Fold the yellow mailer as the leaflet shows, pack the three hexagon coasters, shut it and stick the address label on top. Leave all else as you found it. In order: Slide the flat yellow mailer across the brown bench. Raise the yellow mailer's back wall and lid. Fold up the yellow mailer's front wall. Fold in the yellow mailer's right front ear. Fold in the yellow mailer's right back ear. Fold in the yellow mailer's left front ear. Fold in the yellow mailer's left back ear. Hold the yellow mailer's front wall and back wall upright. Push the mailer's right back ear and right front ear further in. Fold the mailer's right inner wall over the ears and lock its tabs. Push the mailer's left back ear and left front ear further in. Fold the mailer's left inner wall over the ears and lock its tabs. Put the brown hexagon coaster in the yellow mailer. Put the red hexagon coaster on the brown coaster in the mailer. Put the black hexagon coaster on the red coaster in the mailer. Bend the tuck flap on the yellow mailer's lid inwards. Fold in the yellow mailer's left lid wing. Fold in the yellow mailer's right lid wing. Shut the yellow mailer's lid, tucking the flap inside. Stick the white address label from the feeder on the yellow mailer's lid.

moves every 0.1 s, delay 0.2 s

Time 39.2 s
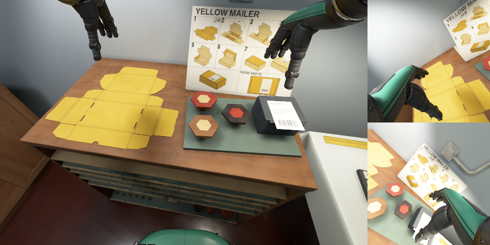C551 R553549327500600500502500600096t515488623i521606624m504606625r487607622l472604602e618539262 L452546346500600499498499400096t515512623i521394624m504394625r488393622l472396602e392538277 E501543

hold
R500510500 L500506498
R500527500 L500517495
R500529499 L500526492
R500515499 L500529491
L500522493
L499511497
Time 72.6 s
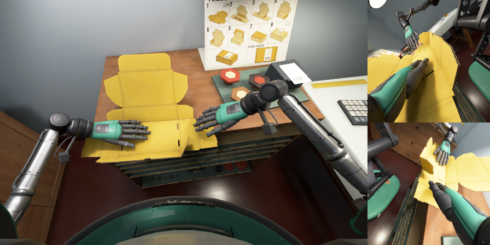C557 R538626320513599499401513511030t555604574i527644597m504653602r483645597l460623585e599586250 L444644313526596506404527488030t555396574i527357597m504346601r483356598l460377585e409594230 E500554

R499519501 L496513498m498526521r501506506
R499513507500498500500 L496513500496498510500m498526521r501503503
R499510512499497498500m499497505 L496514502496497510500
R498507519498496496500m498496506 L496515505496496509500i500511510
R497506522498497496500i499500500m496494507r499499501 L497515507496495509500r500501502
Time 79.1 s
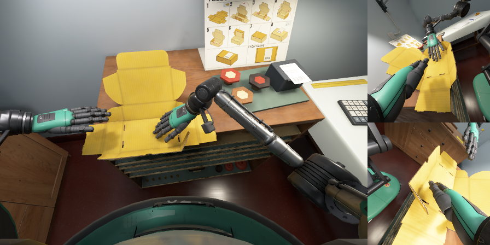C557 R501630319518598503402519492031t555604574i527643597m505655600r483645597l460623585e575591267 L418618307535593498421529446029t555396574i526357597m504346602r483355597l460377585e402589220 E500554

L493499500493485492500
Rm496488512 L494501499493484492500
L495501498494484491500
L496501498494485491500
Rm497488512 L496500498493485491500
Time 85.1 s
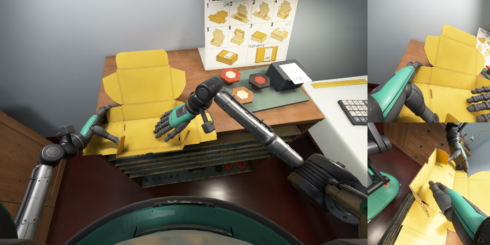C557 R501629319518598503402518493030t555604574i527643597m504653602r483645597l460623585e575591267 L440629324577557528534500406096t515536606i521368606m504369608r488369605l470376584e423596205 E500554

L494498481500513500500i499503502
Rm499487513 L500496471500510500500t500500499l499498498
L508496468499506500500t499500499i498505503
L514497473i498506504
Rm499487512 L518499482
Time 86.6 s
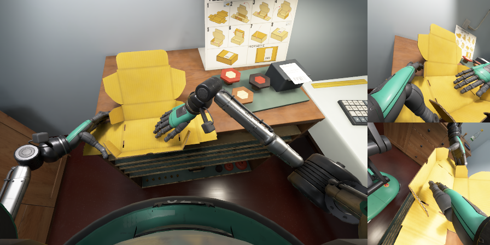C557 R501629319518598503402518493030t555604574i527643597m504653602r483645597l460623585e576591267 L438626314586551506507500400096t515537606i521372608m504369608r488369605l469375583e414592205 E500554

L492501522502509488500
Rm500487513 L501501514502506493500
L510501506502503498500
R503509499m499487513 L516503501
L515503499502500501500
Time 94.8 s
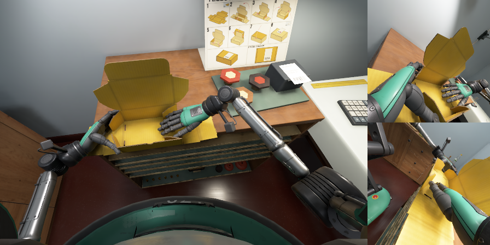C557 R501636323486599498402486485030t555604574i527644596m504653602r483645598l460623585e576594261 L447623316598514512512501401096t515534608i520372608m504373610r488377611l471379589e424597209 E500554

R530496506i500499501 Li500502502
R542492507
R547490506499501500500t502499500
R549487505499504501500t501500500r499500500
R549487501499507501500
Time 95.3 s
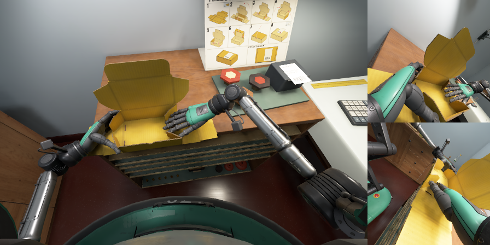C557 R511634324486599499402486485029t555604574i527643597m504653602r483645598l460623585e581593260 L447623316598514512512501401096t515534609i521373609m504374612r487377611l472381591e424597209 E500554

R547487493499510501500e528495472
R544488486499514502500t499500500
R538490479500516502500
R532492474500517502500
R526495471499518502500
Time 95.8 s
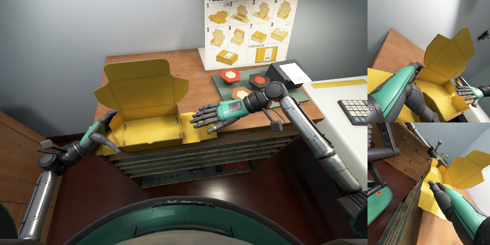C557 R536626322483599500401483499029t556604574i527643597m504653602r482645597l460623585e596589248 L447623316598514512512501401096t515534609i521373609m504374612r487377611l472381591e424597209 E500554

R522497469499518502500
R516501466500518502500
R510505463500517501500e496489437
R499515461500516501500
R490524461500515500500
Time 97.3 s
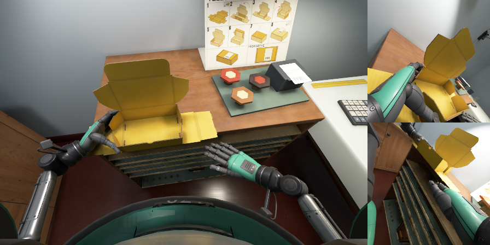C557 R538647291478596518425472561030t555604574i527643597m504653602r482645598l460623585e587584192 L447622316598514512512501401096t515533609i521373609m504374612r487377611l472381591e424597209 E500554

R496463505500498500500 Lt500496503r500501501
R494462509500495500500
R498463520500493500500m500502498 Lr500502501
R500467527500491500500m501503497
R491470524500488501500
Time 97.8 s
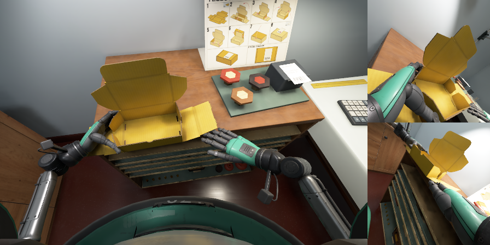C557 R535633298478596517424473558028t555604574i527643597m504651604r482645598l460623585e587588198 L447623316598514512512501401096t515532610i520373609m504374612r487376611l472381591e424597209 E500554

R477473517500486501500e505511541
R467479513500486501500m501503496
R466485512500487500500i498501499 Li501504503m500501501l499501501
R478492508500492500500m501504494 Lt500497502r500502501
Rm502503495
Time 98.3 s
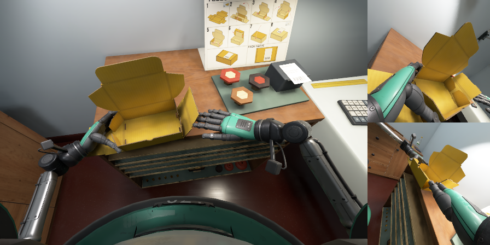C557 R528618308475596512413473541029t555604574i529643597m503651605r482645598l460623585e592593218 L447623316598514513513501401096t515532610i520372609m504374611r487376611l472381591e424597209 E500554

Ri495501499m502504495 L500509499497501494500
hold
R497501503499499501500i494502498m502503496
R489501507499494501500i494502498m502501498
R486502511500490501500i493502498
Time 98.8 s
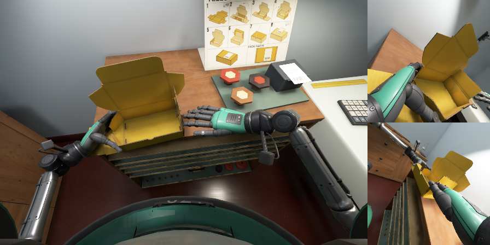C557 R523616309475596510410473534030t555604574i530643598m504654600r482645598l460623585e591594225 L447623316598513514513501401096t515531611i521373609m504374612r487375610l473382591e424598209 E500554

R499507514501488503500i496501499m501500501 Lt500497502m500502501
R516512515501488506500i499500499m500499503 Li500504502
R526513516500487508500i503499501m500498503 Lt500496503l499501501
R528508519501486510500 Lt500496503i500504503m500502501
R527497521501486512500i503500500m500499501 Lt500495503i500504503
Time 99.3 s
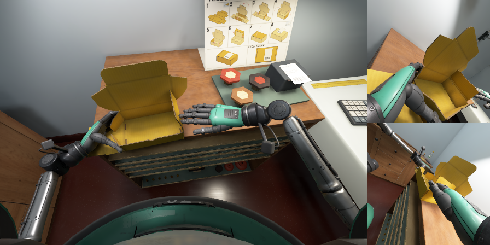C557 R522618314469595506407468518031t555604574i523644596m505656599r482645598l460623585e591594234 L448623316598514513513501401096t515530612i521374610m504375613r487376611l473382591e424597209 E500554

R523487521500486512500 Lt500494503i500505503m500503501r501503501
R518478519499488511500i501500500 Lt500493504i500506503l499502502
R513474517499489509500m499500500 Lt500492504m500504501
R509474514499491508500 Li499506504m500504502r500502501
R505477512499493506500 Lt500492504i499506504
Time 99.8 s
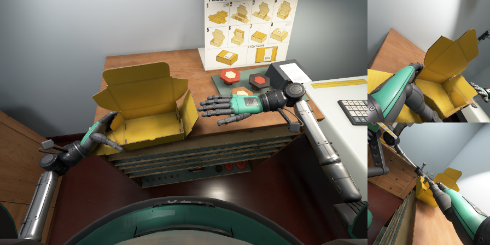C557 R535615323449586497414449495030t555604574i527644596m505654602r482645598l460623585e591592247 L448623316598514513513501401096t515527614i521376611m504376613r487376611l473383592e424597209 E500554

R502486507499497503500
R500495503499499501500 Lt500497501i500505502m500503501r500501501
Lt500500501i500504502m500502501
Lt500502499i500502501m500501500
Lt500503498i500501501
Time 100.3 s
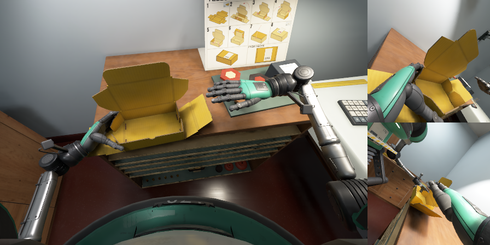C557 R538605327442581491420441487030t555604574i527644597m504653602r482645598l460623585e590590256 L448623316598514513513501401096t515524616i521376612m504376614r487376611l473383592e424597209 E500554

Lt500502498
Rt504498502i499498503 Lm500501501
Rt520479513i498489512m500492507r501497503
Rt520450532i496479519m500477517r502488511l502497504
Rt496422544i495472521m500465519r504475519l506490511
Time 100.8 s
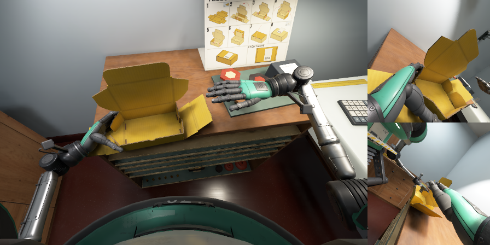C557 R538605327442581491420441487030t556603575i527644597m504653602r482645598l460623585e590590256 L448623316598514513513501401096t514528613i521375611m504376613r487376611l473383592e424597209 E500554

Rt452409538i496473516m500465514r504470519l509488513
Rt447433519i498482509m500476507r503478512l509488511
Rt458461503m500488503r502486506
Rt481483497l503494504
Rt491493498
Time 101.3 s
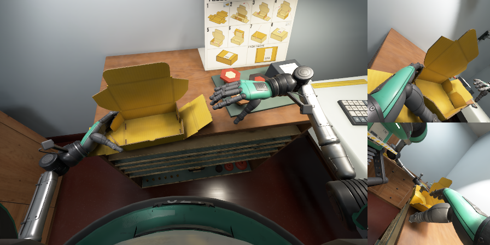C557 R538605327442581491420441487090t536504626i521609623m504611624r487613620l469611598e590590256 L448623316598514513513501401096t514529613i521375611m504376614r487376611l473383592e424597209 E500554

Rt496497499l501497502 Lt501501499i500502501m500501500
hold
L499508500498500494500i500501501
Rl501500500 L500508501498498493500i500502501
L500508502497496493500t501495504i500504502m500502501r500502501
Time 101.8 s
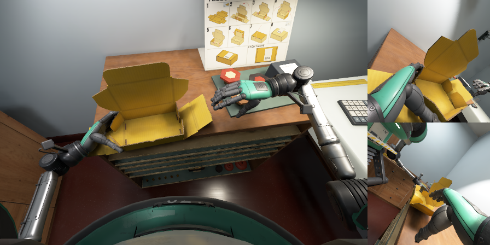C557 R538605327442581491420441487096t516488623i521606624m504607625r488607622l472604602e590590256 L448623316598514513513501401096t514531612i521375611m504376613r487376611l473383592e424597209 E500554

Rl500501500 L500508502497495493500t501494504
L500509502497495494500t501494504
L500509501
hold
Lt501497502i500501501
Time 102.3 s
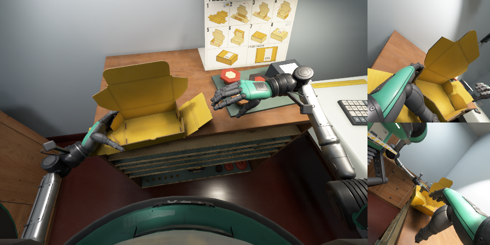C557 R538605327442581491420441487096t515488623i521606624m504607625r488607622l472604602e591590256 L448623317597514518518501402096t514531612i521377612m504377614r487377612l473384593e427598208 E500554

Lt501498501
R500504505500499500500t500505502i500491502m500495500r500494500l500496502 Lt500499500l499500500
R503511513500496500500t500510502i500485502m500489500r500489500l500491504 L500508501496499493500t500501499i500501500l499500500
R505516521500493500500t500512501i500485501m500488500r500489499l500490505 L500508501495499493500t500502499i500500499m500499499r500499499l500499499
R505517528500492499500t500512501i500490500m500488500r500490499l500489503 L500508501494499493500t501501499i500498498m500498498r500498498l500498499
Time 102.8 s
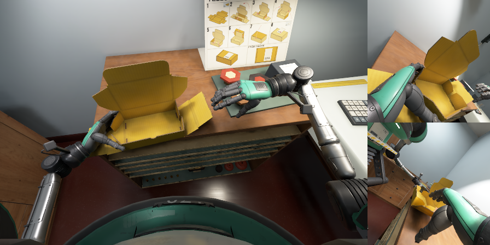C557 R538606328442581490420441486096t515490624i521601625m504604625r488604622l472600605e589589259 L448623317597514519519501402096t514531612i521376612m504377614r487377612l473384593e426598208 E500554

R501518526500493499500t500508500i500491500m500488500r500489500l500488501
R495519514i500490500m500488500r500487500l500494500 L499508500t502500500
R487517502t499502498i500491500m500488500r500488500l500495500 L499508500
R478512497t499507499i500497499m500495500r500495500 Lt503499501i500501501l499497498
R470504497500500500500t500510500i500497500m500496500r500496500 Lt503499501i500502501
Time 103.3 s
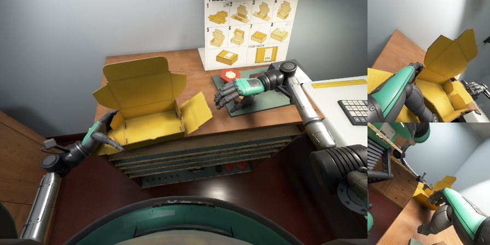C557 R539614337443580484422441478065t516504625i521583626m504586625r488587622l473582609e584584272 L448622318597513519519498402096t512533610i522374610m504375612r487376610l473385593e426597207 E500554

R462495497499500502500t500502500i500497500
R457489496498501505500t501515499i500490499m500494499 Lt503499501l500498498
R455488494498501508500t502531494i500483497m500490498 Lt504499500l500499499
R457489492498500509500t503539489i500481495m500490497 Lt504500500i499502502
R460493491497500511500t499492501i500509501m500505501 Li499503502l500498498
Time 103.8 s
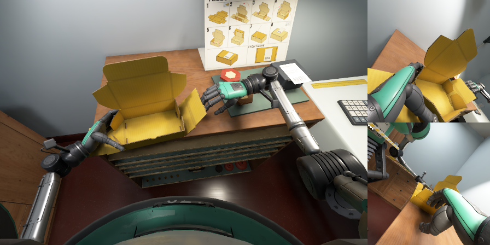C557 R521614335439578483425437480042t515517624i521572625m504575625r488579621l473580609e576589270 L448622318597513519519498402096t513532611i522374610m504375612r487375610l473383592e426597207 E500554

R465496492497500511500
R471500493497500510500 L499508500496499494500t503498501
R477502495498500508500m500505501e493503498 Ll500498497
R481504497498500506500e499501500
R484506497499500503500e499500500 Ll500498498
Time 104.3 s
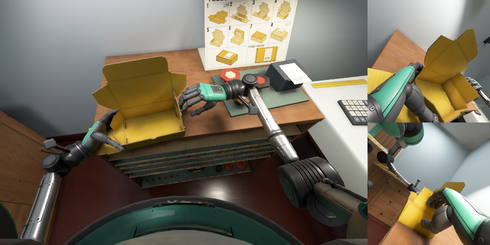C557 R503611330427565480437424483044t515518624i521575625m504577625r488578621l473580609e568593267 L448622318597513519519498402096t514533610i521375611m504375612r487375610l473383592e426597207 E500554

R486509497i500503500e498501499 Lt503497502l499497497
R489510498501500498500i500501500e500500499
R491510499502500493500 Ll500499499
R493507500503500489500i500499500
R493506500503500488500 Lt504497502
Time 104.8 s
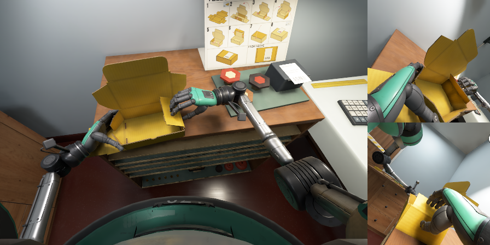C557 R497614328424562479440421483048t514516625i521579625m504579625r488578621l473580609e567593267 L448622318597513519519498402096t514533610i521375610m504375612r487375610l473384593e426597207 E500554

R493506499503500488500 Ll501501500
R494505499503500488500t501500500 Li500503501l501501501
R494507500503500487500m500499500 Ll501501501
R493511500503500486500 Ll501501501
R495516500503500486500m500498500
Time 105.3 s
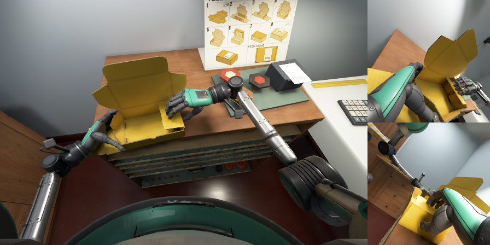C557 R495616328438576484426436480049t515515624i521578625m504580626r488578621l473580609e570592267 L448622318597513519519498402096t515532610i521375611m504375612r487375610l473385594e426597207 E500554

R498520499503500489500m500499500r500499500l500499500 Lt503498502i500502502
R499518500502500493500t500508499i500496500m500498499r500495500l500495500
R500511501 Lt502499501
Ri500495500r500499500l500496500 Li500502501
Rm500499500r500499500 Ll501502501
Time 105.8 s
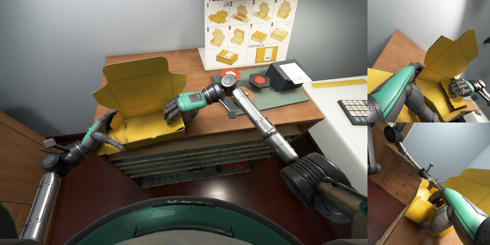C557 R494623328453588488415452477048t515516624i521578625m504579625r488577621l472579609e571592268 L448622318597513519519498402096t515532611i522376611m504375612r487375610l474385594e426597207 E500554

hold
R499503501500500497500 Li500501501
R500503502501500493500 Ll500501501
R500503503503499490500t500506500i500496499m500498500l500499500
R500503503503499488500i500495499r500498500l500498500 Ll500502501
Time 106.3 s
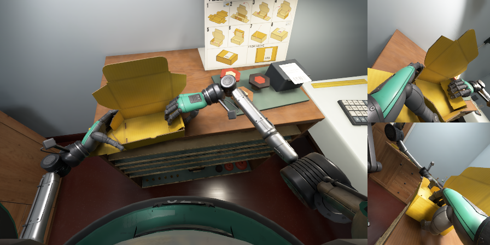C557 R494624328455589488415454477043t515519624i521576625m504577625r488575622l472575609e571591269 L448622318597513519520497402096t515532611i522376611m504375612r487375610l474387595e426597207 E500554

R501503503503500487500t500506500i500494499m500497500r500499500l500497500
R501503504503500488500t499506499i500493499m500497500r500499500 Lt501499501l500502501
R502503504504500488500t499507499i499492499m500496500r500499500l500497500 Li499501500l500501501
R501503504504499488500t500508498m500496499 Ll500501501
R501502503503499488500t501508498i499494499m500496499r500498500l500497500 Lt501499500
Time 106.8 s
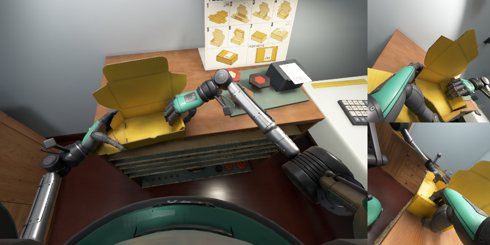C557 R495625329473596493407472474033t516526624i521572625m504574625r488574622l472572609e572589272 L448622318597513519520497402096t515532611i522375611m504375612r487375610l474388596e426597207 E500554

R501502503503500488500t501508498i500494499m500496499l500497500 Ll500502502
R501502503502500492500t501507498i500494499m500497500r500498500
R501501502500500500500t500507499i500493499m500497500r500498500l500498500
R501500502498500506500t500506499i500492499m500497500l500498500
R501499502498500509500t500507498i500492498m500497500r500498500l500498500 Lt501499501l500502501
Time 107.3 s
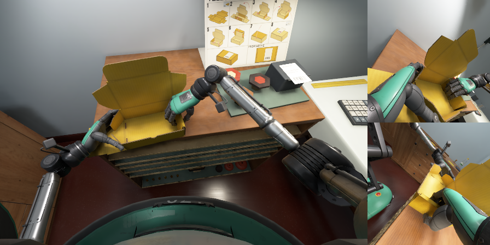C557 R497626330493600498404492473017t516535621i521566624m504568624r488572621l472568609e572587275 L448622318597513519520497402096t515532611i521375610m504375612r487375610l474388596e426597207 E500554

R501499502497500510500t500509497i500489497m500495499r500498500l500497500
R501499502497500509500t500511496i499489497m500495499r500498500 Ll500501500
R501499502498500507500t500511496i499488497m500495499r500498499l501498500 Ll499500500
R500499501499500504500t501512496i499489497r500497499l501498500 Li500502501
Rt501513496i500489497m500496499l501497499
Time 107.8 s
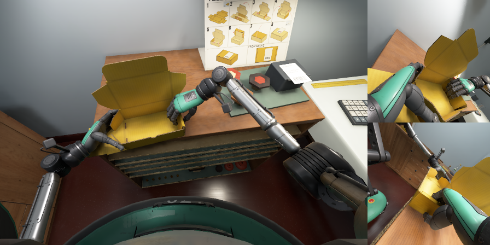C557 R497626330478597494407477473011t516538621i521563624m504564624r488568621l472565609e573588273 L448622318597513519520497402096t515532611i521375610m504375612r487375610l475389597e426597207 E500554

Rt501514495i500489497m500496499 Lt500499500
Rt501515494i500489496m500496499
Rt501517493i499489496m500496499r500499500l500499500 Lt500499500l499500500
Rt501518493i499488496
Rt502519492i499487496m500496499r500499500
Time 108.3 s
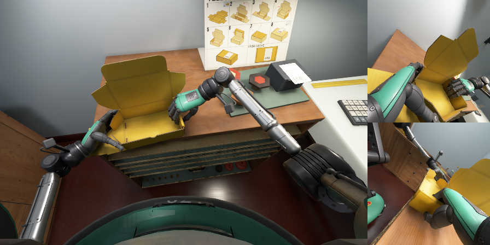C557 R498626330475597493407475473005t516540621i521559624m504560623r488566620l473563609e573588272 L448622318597513519520497402096t514532610i521375610m504375612r487375610l475389596e426597207 E500554

Rt502521491i500486495m500495499r500499500l500498500 Lt501499501
R497501501497499501500i499485494m500494498r500499500
R497502502494499501500t501516494i499488496m500496499 Li500502502
R498502502491498502500t501512496i499491497m500497499 Ll499499500
R498503502490497503500t500509497i500493497m501499499
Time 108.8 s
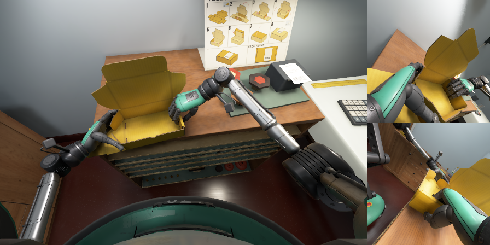C557 R498626330475596491407473473004t516540622i520558625m504559624r488564620l472563609e572588273 L448622318597513519520497402096t514532610i521375610m504375612r487375610l474388596e426597207 E500554

R498504502488497506500t500507498i500494498m501499500r499501501 Lt500501500
R499505502487497508500t500506498i500495498m501500500 Li500502501l499500499
R500506502488497509500t500505499i500496499m500501501l499499500 Ll499500499
R500507502490498509500i500498499m499500500r500499500l497499500
R501509502492500509500t501506498l497499500 Lt500499500l499497497
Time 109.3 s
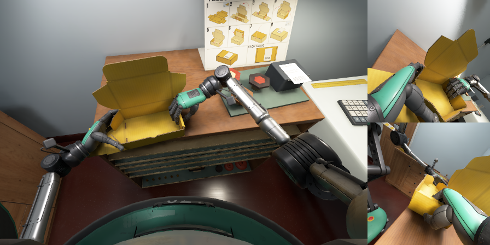C557 R497626331467590473412460473007t515536623i520558625m505559624r487565621l474564609e567586278 L448622318597513519520497402096t514533610i521375611m504375612r487375610l474386595e426597208 E500554

R501510502493501508500t501507498i500498499l497499500 Ll499496496
Ri500496499l499498500 Ll499496495
R501509501495502502500 Ll499496495
Rl500498500 Ll499495495
Rm500501500l499498500
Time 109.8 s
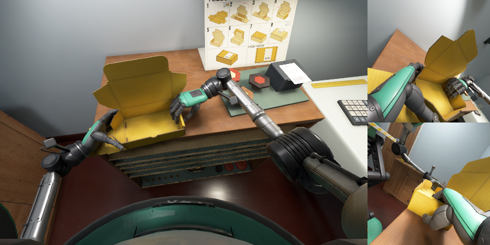C557 R497625331458585467418449473011t515534623i521561625m504559624r487564621l474569609e563584281 L448622318597512519519497402096t514532610i522375611m504375612r487375610l474385594e426597208 E500554

Rt500507498i500495499l499498500 Ll499495494
R501511501495502503500t500506499i500496499l498499500 Ll499496496
R501512501495502505500t500505499 Li499503501l499496495
R501513501495502505500l499499500 Ll499495495
R501513500495502504500i499495499l499499500 Lm500501501l499495494
R501513500495502503500l499499500 Ll499494494
Rl498499500 Li499503502l499494493
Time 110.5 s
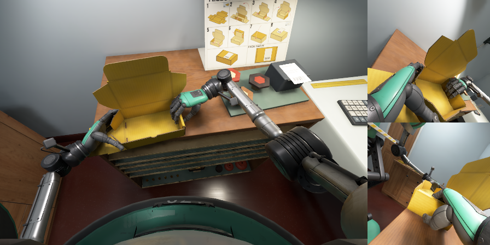C557 R497626331455583466420446474013t516534623i521564625m504560624r487564621l474571609e562584282 L448622318597512519519497402096t514532610i522375610m504375612r487375610l473385594e426597208 E500554

Rt499504500l499499500 Lr500500501l499494493
Ll499494493
hold
hold
R501511500500503497500t499506499i500491499l499499501 Li500504503r500501500
R500509499505504492500t500511497i500489498m501499500r500499500
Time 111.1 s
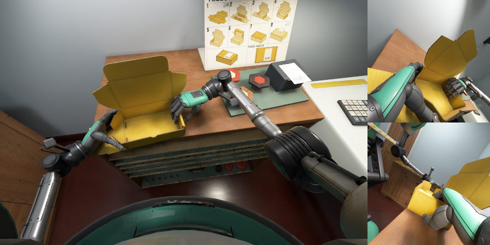C557 R497626331454582466421445474014t516533624i521565625m504560624r487564621l474574609e561584282 L448622318597512519519497402096t514532610i521374610m504375612r487375610l473383592e426597208 E500554

R499508499507505489500t500511497 Ll499494493
R499506498508504489500l499499500
R498504498509504489500m500499500r500499500 Li500504502
R497503497510503489500i500495499e515502492
R497501498511503488500
